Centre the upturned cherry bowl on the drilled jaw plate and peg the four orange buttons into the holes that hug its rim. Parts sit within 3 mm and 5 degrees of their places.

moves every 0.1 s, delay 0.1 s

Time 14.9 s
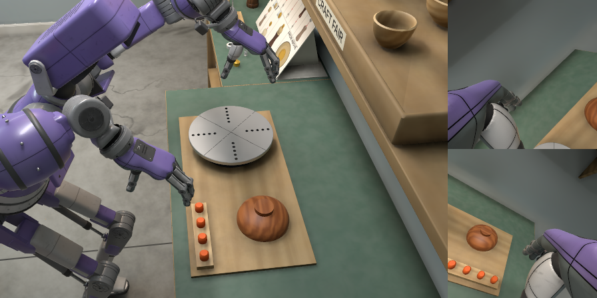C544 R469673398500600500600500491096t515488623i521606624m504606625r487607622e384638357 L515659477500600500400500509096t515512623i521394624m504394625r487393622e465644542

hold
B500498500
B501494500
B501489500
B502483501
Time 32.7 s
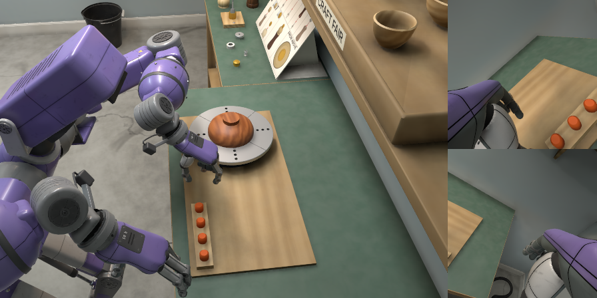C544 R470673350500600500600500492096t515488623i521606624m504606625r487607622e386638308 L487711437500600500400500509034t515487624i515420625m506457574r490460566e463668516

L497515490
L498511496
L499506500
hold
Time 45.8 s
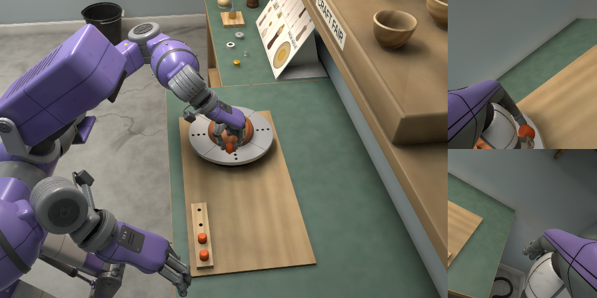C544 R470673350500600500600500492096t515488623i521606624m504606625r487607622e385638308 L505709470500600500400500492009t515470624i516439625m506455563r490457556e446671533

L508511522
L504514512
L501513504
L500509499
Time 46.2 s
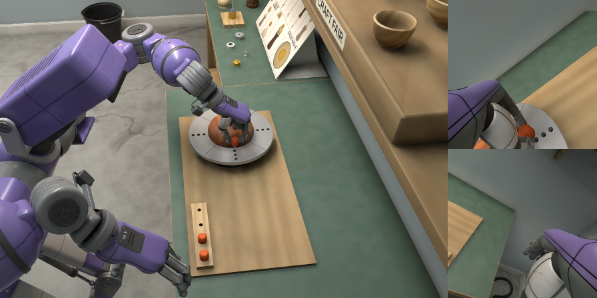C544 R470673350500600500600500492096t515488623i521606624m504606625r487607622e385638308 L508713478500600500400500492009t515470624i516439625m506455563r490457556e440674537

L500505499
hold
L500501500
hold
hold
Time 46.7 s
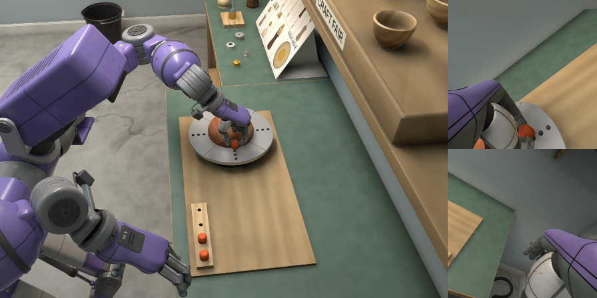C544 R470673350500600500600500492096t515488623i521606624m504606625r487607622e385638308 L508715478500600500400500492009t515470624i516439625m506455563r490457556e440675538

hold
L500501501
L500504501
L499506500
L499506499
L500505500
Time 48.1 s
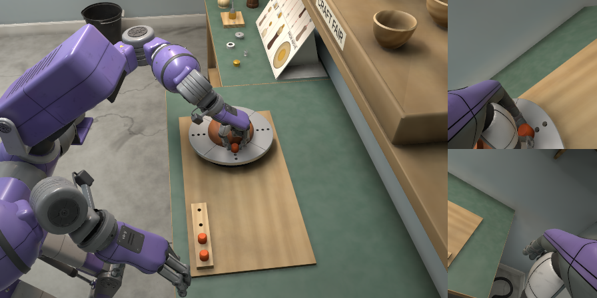C544 R470673350500600500600500492096t515488623i521606624m504606625r487607622e385638308 L508719478500600500400500492008t516470624i515439625m506455563r490457556e439675538

hold
L500504500
L500502500
L500500500
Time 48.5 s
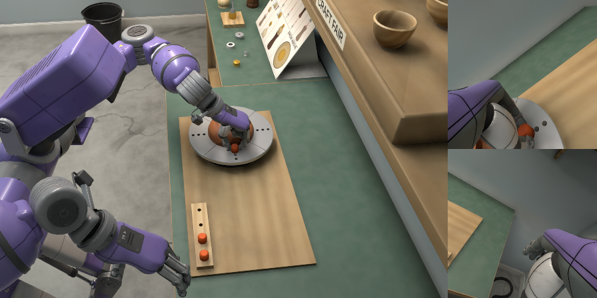C544 R470673350500600500600500492096t515488623i521606624m504606625r487607622e385638308 L508719478501600500400501492008t516470624i515439625m506455563r490457556e439675538

L500498500
hold
hold
L500499500t502479493i504520492
L500500500t500493498i501507498
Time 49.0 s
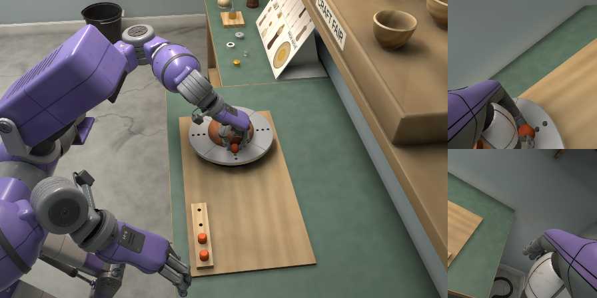C544 R470673350500600500600500492096t515488623i521606624m504606625r487607622e385638308 L508719478500600500400500492008t516470624i515439625m506455563r490457556e439675538

Lt500501500i499500500
L500499500t500501500i499499500
L500497500t500502500i500499500
L500493500t500502500i500498500
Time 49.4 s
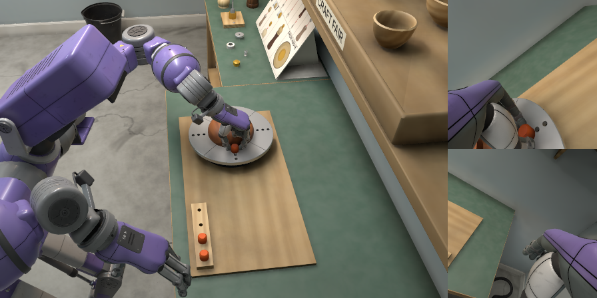C544 R470673350500600500600500492096t515488623i521606624m504606625r487607622e385638308 L508719478500600500400500492012t516472624i515437626m506455563r490457556e439675538

L499486498t500505500i500494500m500500502r500501501
L498481494500501500500t500506500i500492500m500499504r500501505
L494482480500504500500t499504500m500500505r500502506
L490486466500509500500m500502508r500502506
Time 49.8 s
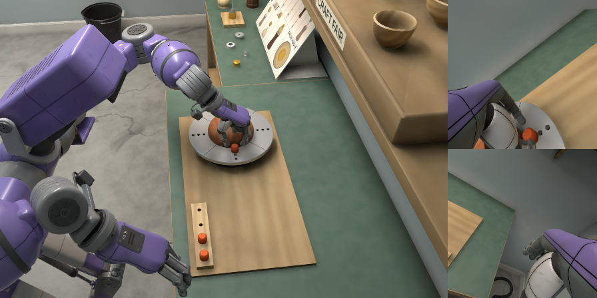C544 R470673350500600500600500492096t515488623i521606624m504606625r487607622e385638308 L508713476500600500400500493020t516477624i515430626m506454566r490459559e441673537

L488494457500514500500r500501505
L487500453500518500500m500501505e520495485
L487504454500519500500e520496484
L486504452500520500500r500500501e521496482
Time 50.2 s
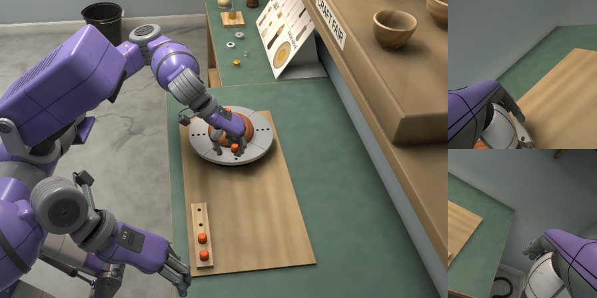C544 R470673350500600500600500492096t515488623i521606624m504606625r487607622e385637308 L504711461500600500401500510021t515478624i516428626m506457573r490460565e447672532

L486505453500519501500e522499479
L486504453500519500500e522500478
L487505454499519500500e521500476
L486505453499520500500e521500474
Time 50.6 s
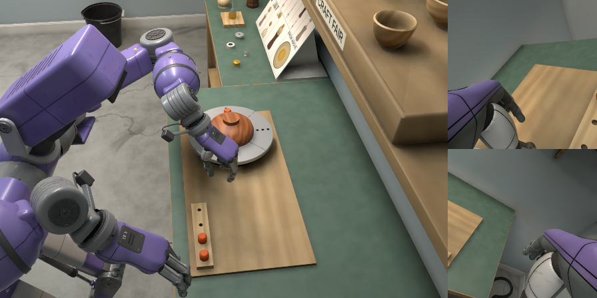C544 R470673350500600500600500492096t515488623i521606624m504606625r487607622e385638308 L498712442500600501407500537021t515478624i516428626m506457574r490460566e456671524

L487505454499519500500e520501474
L487506455500518500500e520501471
L488508457500516500500
L489511461499513500500
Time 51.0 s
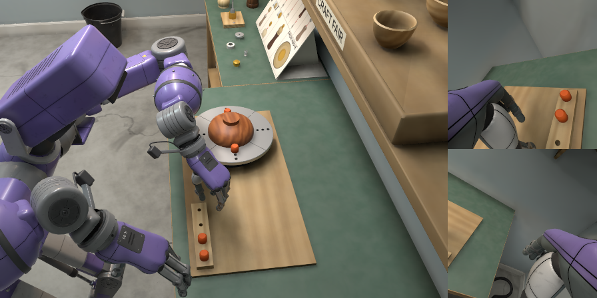C544 R470673350500600500600500492096t515488623i521606624m504606625r487607622e385638308 L492715422500600500421500561021t515478624i516428626m506457574r490460566e465671512

L491514470499508500500
L494515481
L497514490500501500500
L499511496
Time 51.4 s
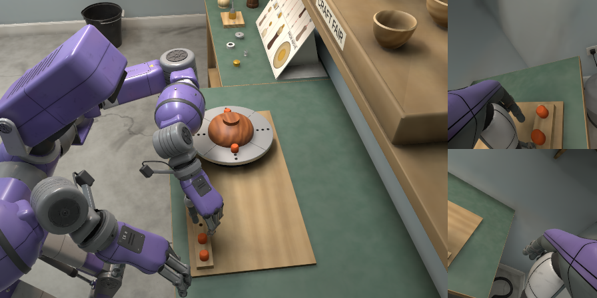C544 R470673350500600500600500492096t515488623i521606624m504606625r487607622e385638308 L488721409500600500429500571021t515478624i516428626m506457574r490460566e471675502

hold
hold
hold
L500506501t500495500i499505500
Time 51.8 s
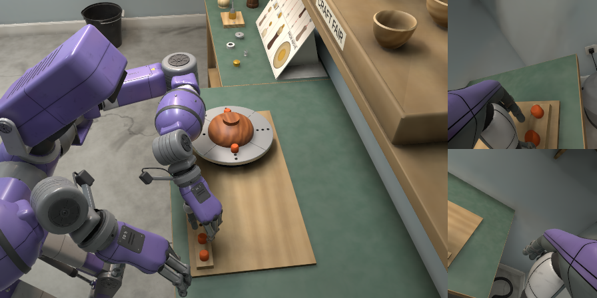C544 R470673350500600500600500492096t515488623i521606624m504606625r487607622e385638308 L488723408500600500430500571021t515478624i516428626m506457574r490460566e471675501

L500513502
L500515502i500506500
L500511501t500496500i501506500
L500506501t500496500i501506500
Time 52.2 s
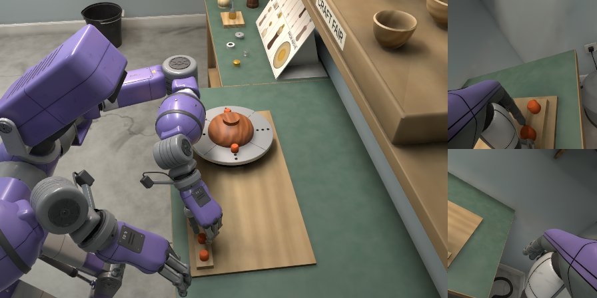C544 R470673350500600500600500492096t515488623i521606624m504606625r487607622e385638308 L488727409500600500430500571014t515474624i515434626m506457574r490460566e471678502

L500503500t500496500i500506500
Lt499500500i500502499
L500501500t500495499i500507498m500500499r500500499
Lt501489497i502512496m500500497r500500497
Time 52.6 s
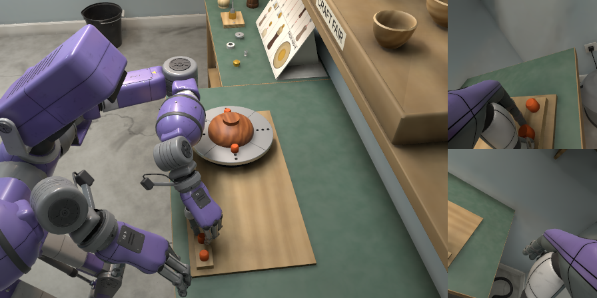C544 R470673350500600500600500492096t515488623i521606624m504606625r487607622e385638308 L488728409500600500430500571010t515472625i515438626m506456574r490460566e471679502

L500499500t501485496i502514496e500496501
L500493500m500500497r500500497e500492501
L500485503t501485496i502514495m500500497r500500497
L500477515500502500500m500500497
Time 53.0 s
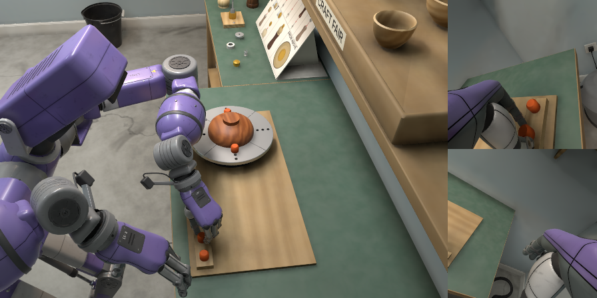C544 R470673350500600500600500492096t515488623i521606624m504606625r487607622e385638308 L488726409500600500430500571008t515470624i515439626m506456570r490460562e471676502

L499474530500504500500m500500497r500500497
L499478544500508500500
L499485553500511500500m500500497r500499497
L499489558500513500500e458498551
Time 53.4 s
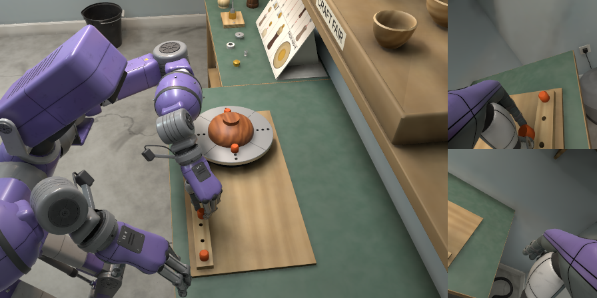C544 R470673350500600500600500492096t515488623i521606624m504606625r487607622e385638308 L488717425501600500437500578008t515471624i515439625m507456567r490460558e461674519

L498491559500514501500m500500497r500499498
L498491559500514501500
L499492558500514500500t502485496m500499498r500499499
L499492558501514500500
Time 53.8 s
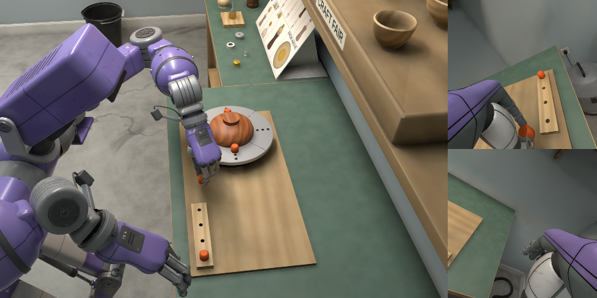C544 R470673350500600500600500492096t515488623i521606624m504606625r487607622e385638308 L487713447500600499451501587008t515471624i515439625m507456564r490459557e446674533

L499492559501514500500
L499492558501514501500
L499491559501514501500
L499494555501512501500
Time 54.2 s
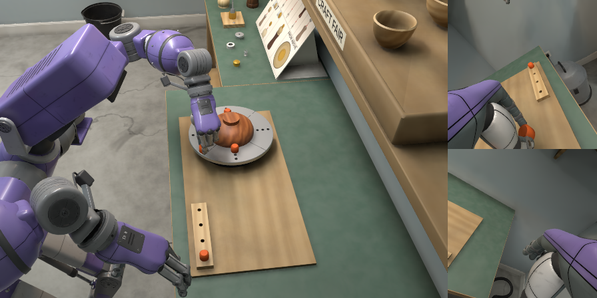C544 R470673350500600500600500492096t515488623i521606624m504606625r487607622e385638308 L486710471500600499470501595009t515471624i515439625m507455563r490458556e430676543

L499497553501511500500
L499504545501508500500
L499511534
L500514519
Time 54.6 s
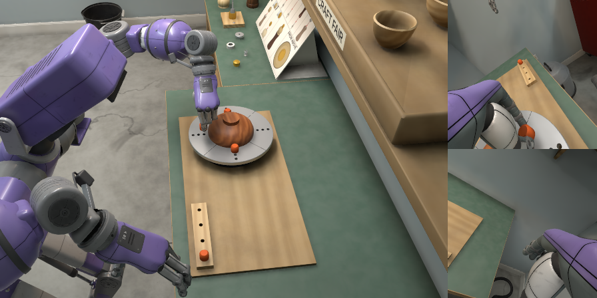C544 R470673350500600500600500492096t515488623i521606624m504606625r487607622e385638308 L486710493500600499483501598009t515471624i515439625m507455563r490458556e420677546

L500515507
L501511501
L500507500
hold
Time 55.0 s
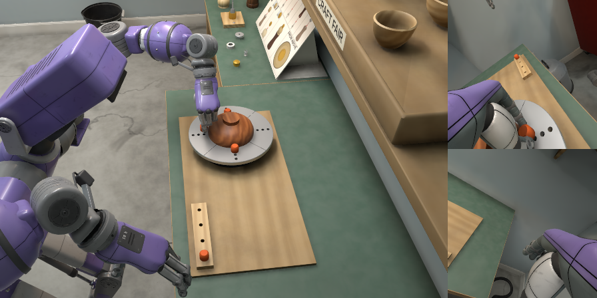C544 R470673350500600500600500492096t515488623i521606624m504606625r487607622e385637308 L486715495500600500483500599009t515471624i515439625m507455563r490458556e418677547

L500501500
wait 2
L500501500
hold
L500503500
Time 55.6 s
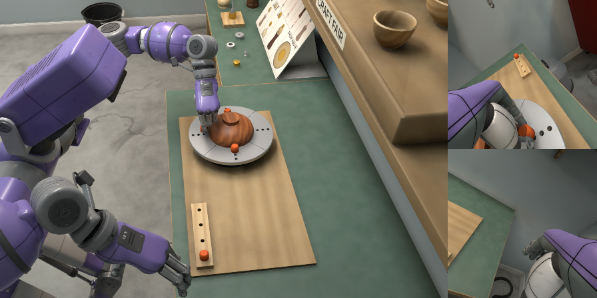C544 R470673350500600500600500492096t515488623i521606624m504606625r487607622e385637308 L486715495500600500483500598009t515471624i515439625m507455563r490458556e418678547

L500505500
L500506500
L500505501
L500504500
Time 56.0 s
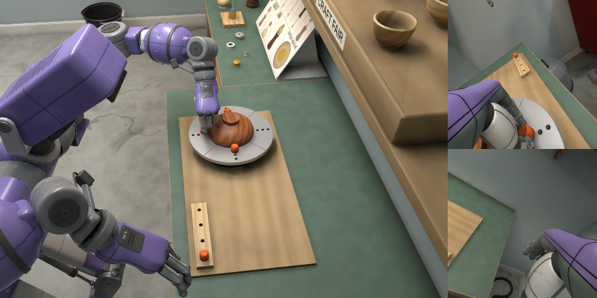C544 R470673350500600500600500492096t515488623i521606624m504606625r487607622e385637308 L486717495500600500483500598009t515471624i515439625m507455563r490458556e418678547

L500504500
hold
hold
L500506500t502477492i504520493r500499500
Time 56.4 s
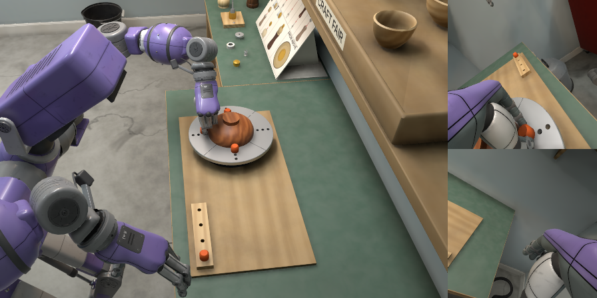C544 R470673350500600500600500492096t515488623i521606624m504606625r487607622e385637308 L486717495500600500482500598009t515471624i515439625m507455563r490458556e418678547

L500510500t503472489i505525489
L500512500i504526489
L500512500t503472489i504527488
Lm500500499
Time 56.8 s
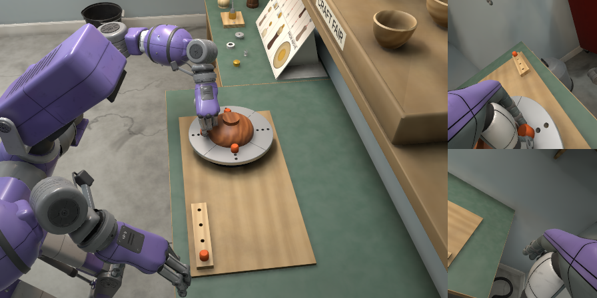C544 R470673350500600500600500492096t515488623i521606624m504606625r487607622e385637308 L486719495500600500483500598008t515470624i515439625m507455563r490457556e418678547

hold
L500505500500501501500
L500502500
L500500500
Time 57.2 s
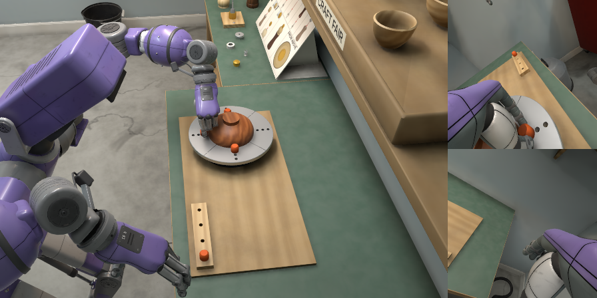C544 R470673350500600500600500492096t515488623i521606624m504606625r487607622e385637308 L486719495500600500483500599008t515470624i516439625m507455562r490457556e418678547

L500499500
hold
L500499499
hold
hold
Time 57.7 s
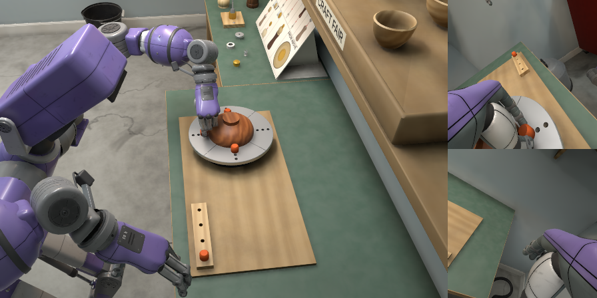C544 R470673350500600500600500492096t515488623i521606624m504606625r487607622e385637308 L486719495500600500483500599008t515470624i516439625m507455562r490457556e418678547

L500500500t502478492i503521492
Lt501493498i501507498
Lt500501500i500499500
L500499500t500501500i500499500
L500497500t500501500i500499500
L500494500t500502500i500498500
L500487499t500505500i500494500m500501502r500501501
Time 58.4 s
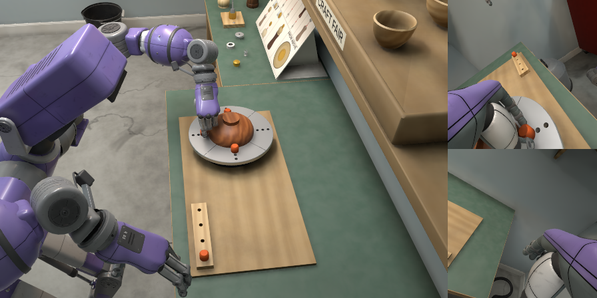C544 R470673350500600500600500492096t515488623i521606624m504606625r487607622e385637308 L486718495500600500483500599012t515472624i516437626m507455562r490457556e418678547

L500480496t500507500i499492500m500501506r500501505
L500475485t500505500m500502507r500501505
Re500500501 L501476471t500502500m500501507r500501505e516494495
L502485457m499500506r500501505
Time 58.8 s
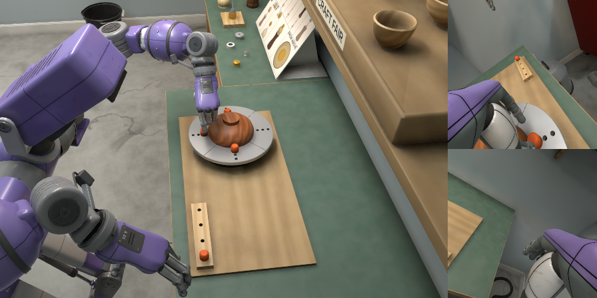C544 R470673350500600500600500492096t515488623i521606624m504606625r487607622e385637308 L486711492500600500483500599021t515478624i515429626m507457568r490458560e420677546

L502494449r500501504
L502502445r500501503
L502505445
L502506445m500500501e533496483
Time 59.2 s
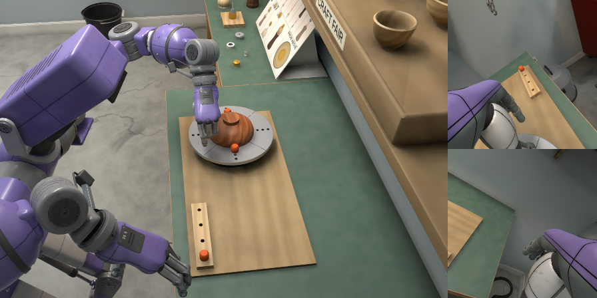C544 R470673350500600500600500492096t515488623i521606624m504606625r487607622e385637308 L487707473500600501483499599021t515479624i515428626m506457573r490460565e431676542

L502506445e533495481
L502506445e536496475
L502507446e535499474
L502506445e535497470
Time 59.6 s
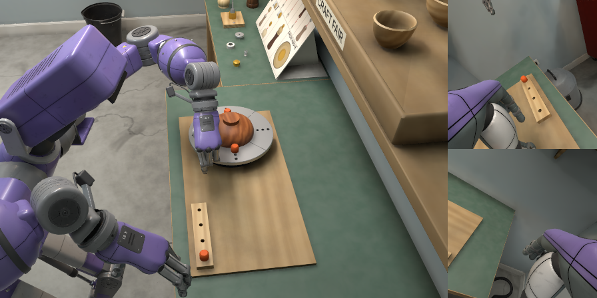C544 R470673350500600500600500492096t515488623i521606624m504606625r487607622e385637308 L488710450499600501483499599021t515479624i515428626m506457574r490460566e446674534

L502506446e534496466
L502505445e533495462
L502506446e530497461
L502507446e528498458
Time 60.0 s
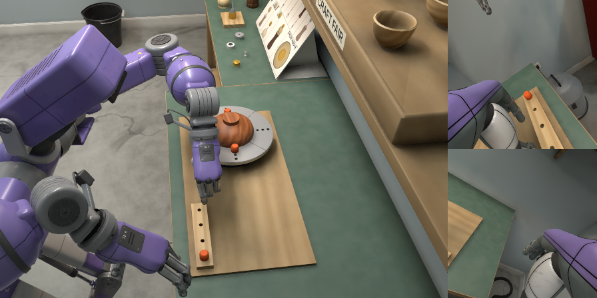C544 R470673350500600500600500492096t515488623i521606624m504606625r487607622e385637308 L489713424499600501483499599021t515479624i515428626m506457574r490460566e464672515

L502508448e524498458
L502509454
L502511461
L501514471
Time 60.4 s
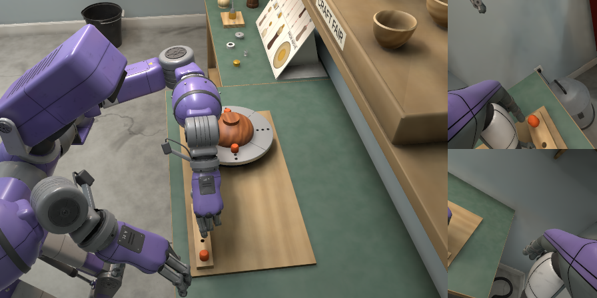C544 R470673350500600500600500492096t515488623i521606624m504606625r487607622e385637308 L489716403500600501483499599021t515479624i515428626m506457574r490460566e472672498

L501516481
L501514490
L500510496
L500506499
